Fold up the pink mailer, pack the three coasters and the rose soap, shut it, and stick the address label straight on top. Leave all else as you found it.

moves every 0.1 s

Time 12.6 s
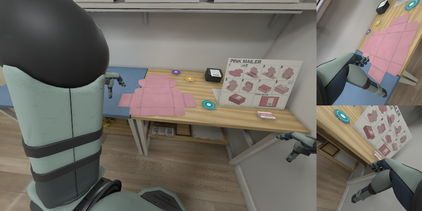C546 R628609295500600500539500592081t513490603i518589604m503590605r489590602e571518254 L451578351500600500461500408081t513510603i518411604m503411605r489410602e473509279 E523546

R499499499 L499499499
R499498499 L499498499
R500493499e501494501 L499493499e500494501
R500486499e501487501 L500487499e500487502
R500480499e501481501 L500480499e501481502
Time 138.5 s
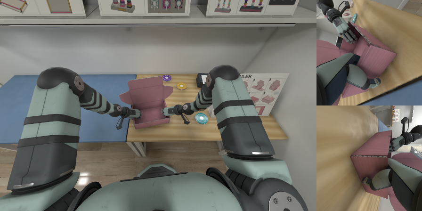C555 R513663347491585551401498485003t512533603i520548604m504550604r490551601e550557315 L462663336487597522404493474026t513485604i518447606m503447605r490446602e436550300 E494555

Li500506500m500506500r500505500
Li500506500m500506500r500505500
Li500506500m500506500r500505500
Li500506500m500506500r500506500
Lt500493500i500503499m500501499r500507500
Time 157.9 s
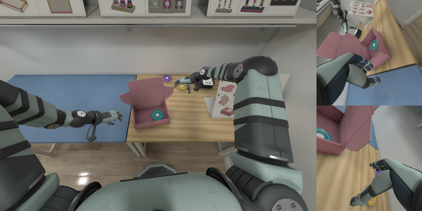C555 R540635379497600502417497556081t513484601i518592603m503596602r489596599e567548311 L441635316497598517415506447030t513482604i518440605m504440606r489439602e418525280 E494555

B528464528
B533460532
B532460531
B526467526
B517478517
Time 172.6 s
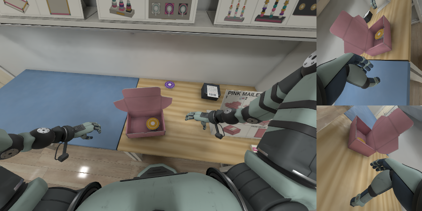C556 R555642315497600502415496553081t513484600i517594601m503595602r489595599e584529292 L418633297499600508430505429030t513482604i518440605m504440606r489439602e403522262 E494555

R551501478499503500500
R550501476500503500500
R550501474500503500500
R549501473500503499500
R549501474500503499500
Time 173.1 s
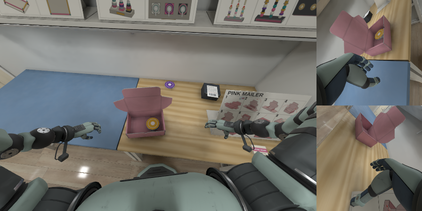C556 R581642303497600502418496558081t513484600i517594601m503595602r489595599e598530281 L418633297499600508430505429030t513482604i518440605m504440606r489439602e402522262 E494555

R550501475500504500500
R550502477499505500500
R551503480499508500500
R550503483500512500500
R546503485500515499500e515514489
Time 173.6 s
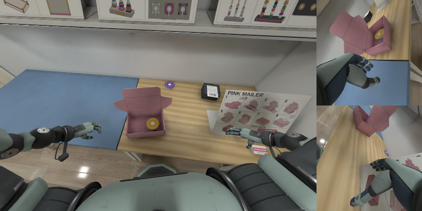C556 R607644293496600503428496569081t513484600i517594601m503595602r489595599e608535271 L418633297499600508430505429030t513482604i518440605m504440606r489439602e402522262 E494555

R540503487500517499500e512513493
R534503490500519500500e511511491
R529503492500520500500e509510491
R526504492500519500500e507510496
R525503493500518499500e506509496
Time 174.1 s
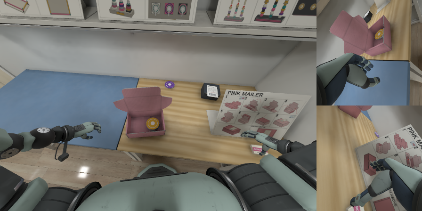C556 R624646289498600503455496589081t513484600i517594601m503595602r489595599e613541268 L418633297499600508430505429030t513482604i518440605m504440606r489439602e402522263 E494555

R525503493500519499500e505508497
R524503493500519500500e505509499
R524503493500519500500e505508498
R524504493500519499500
R524503493500519499500
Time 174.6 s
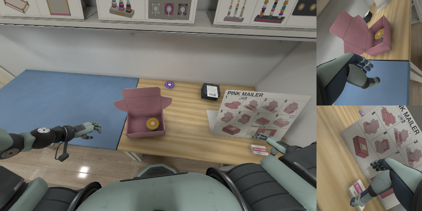C556 R637648286499600503488497599081t513484600i517594601m503595602r489595599e616545266 L418633297499600508430505429030t513482604i518440605m504440606r489439602e402522263 E494555

R524503492500519500500
R524503493501518500500
R521502494501516499500
R513501496500510499500
hold
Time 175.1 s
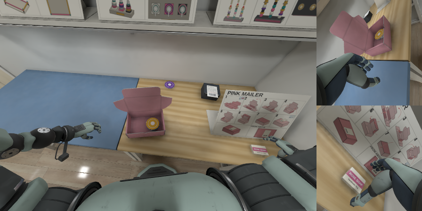C555 R647649283500600504514496599081t513484600i517594601m503595602r489595599e617547263 L418633297499600508430505429030t513482604i518440605m504440606r489439602e402522263 E494555

hold
R499499499
R499501499t500502501i500499501m500499501r500498501
R498510501t500506503i500495503m500495503r500494503
R496520503t500509504i500492504m500492503r500491503
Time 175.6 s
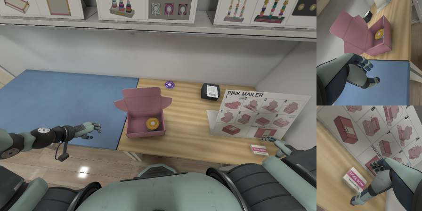C556 R647651284500600504514496599081t513485601i517594602m503594603r489594600e618548263 L418633297499600508430505429030t513482604i518440605m504440606r489439602e402522263 E494555

R496528504t500510503i500493503m500494502r500495502
R497529504t500504502i500494502m500495501r500496500
R498526501t500502501i500496501m500495500r500496500
R498519499t500499500
R499510499t500501500
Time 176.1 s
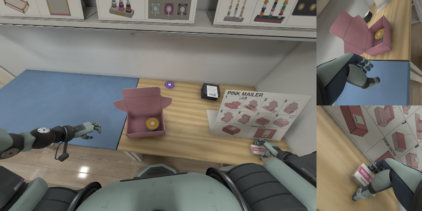C556 R645665285500600504514496599077t513493604i517581607m504584605r490585602e622558260 L418633297499600508430505429030t513482604i518440605m504440606r489439602e402522263 E494555

Rt500504501i500504499m500501500
Rt500512502i501500500m500498500
Rt500501500i500503499m500499500
Rt500503500m500498500
Rt500495499i500502499m500501500
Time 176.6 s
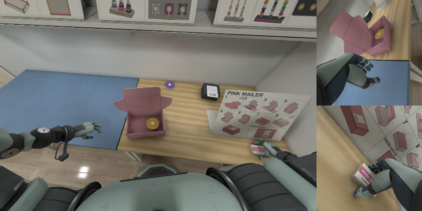C556 R646666285500600504514496599072t513499605i517583606m504583605r490584602e622558260 L418633297499600508430505429030t513482604i518440605m504440606r489439602e402522263 E494555

R499499499
R498499499
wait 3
Rt500503500i500497500m500496500r500497500
Rt500506500i500493500m500493500r500493500
Rt500509500i500491500m500490500r500490500
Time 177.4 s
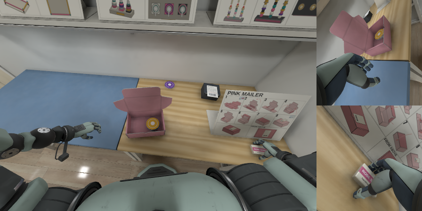C556 R645666285500600504514496599070t513498605i518580606m504581605r490581602e622558260 L418633297499600508430505429030t513482604i518440605m504440606r489439602e402522263 E494555

Rt500510500i500490500m500489500r500489500
Rt500510500i500489500m500489500r500489500
Rt500510500i500489500m500488500r500489500
Rt500509500i500489500m500490500r500490500
Rt500507500i500498500m500500499r500499500
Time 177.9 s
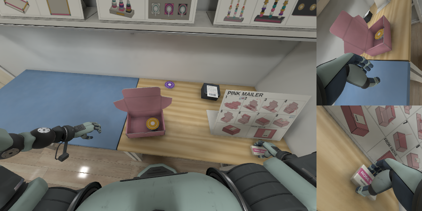C556 R645665285500600504514496599048t513506605i517567606m504567606r489567602e622558260 L418633297499600508430505429030t513482604i518440605m504440606r489439602e402522263 E494555

Rt501526496i500491499m500497499r500498499
Rt502542488i500482496m500493497r500495499
Rt503543485i499478494m500489497r500494499
Rt503544484i499473493m500484496
hold
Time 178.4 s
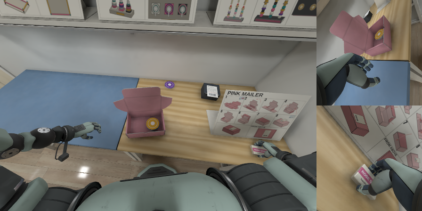C556 R645666285500600504514496599046t514510605i517568605m503568605r489568602e622558260 L418633297499600508430505429030t513482604i518440605m504440606r489439602e402522263 E494555

Rt502542484
hold
R499490499
R499474499
R499458499500499500500
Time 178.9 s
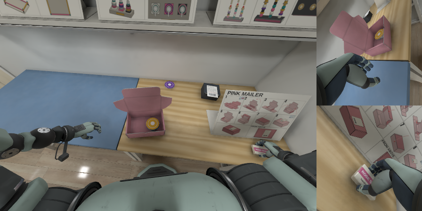C556 R645661285500600504514496599045t514510605i516568605m503568605r489568602e620555261 L418633297499600508430505429030t513482604i518440605m504440606r489439602e402522263 E494555

R497449499t500542485r501494499
R488449501500497500500
R474457505500493500500
R461471508500489500500t500541486i501474494m501486497
R451483510500486500500
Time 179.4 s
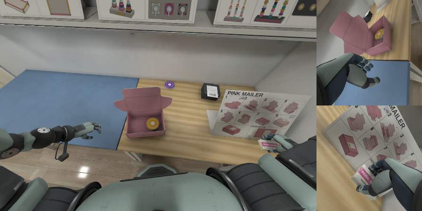C556 R638640287501600503507497600045t514510605i516568605m503568605r489568602e610537270 L418633297499600508430505429030t513482604i518440605m504440606r489439602e402522263 E494555

R447491512500484500500
R446493514500483501500t500540487i500476494
R448493517500482501500
R450492521500481501500t501539487r501494499
R452493525500481500500i499477495
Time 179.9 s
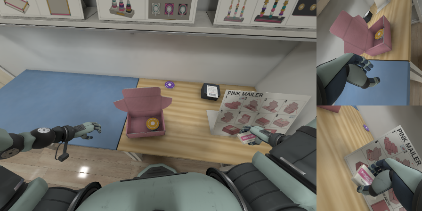C556 R609635296499600503473497596046t512509605i518567605m503568605r490568602e599530279 L418633297499600508430505429030t513482604i518440605m504440606r489439602e402522263 E494555

R453493529500482500500t502539488
R454493531501483500500i499478495m500487497
R454493531501484501500
R453494529500486501500
R452495527500487500500
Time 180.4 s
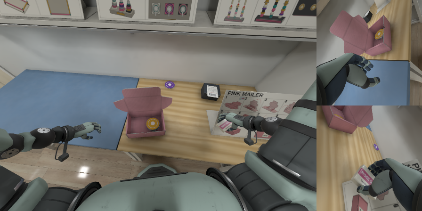C556 R584632311498600503446497584046t511509604i518567605m503568605r490568602e583525289 L418633297499600508430505429030t513482604i518440605m504440606r489439602e402522262 E494555

R450496525500487500500
R449497522500488500500
R448499519501489500500
R448501515501489501500t503539488
R446502512500489501500
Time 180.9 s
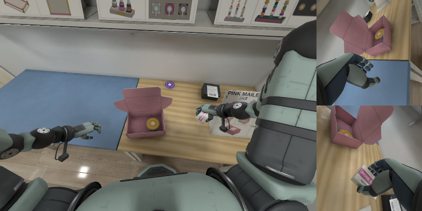C556 R560632321498600502430497572046t512509604i518567605m503568605r490568602e564523296 L418633297499600508430505429030t513482604i518440605m504440606r489439602e403522262 E494555

R446502508500489500500
R445503504501489500500
R445504500501489500500
R445504497500489501500e457506500
R445504494500489501500e459505497
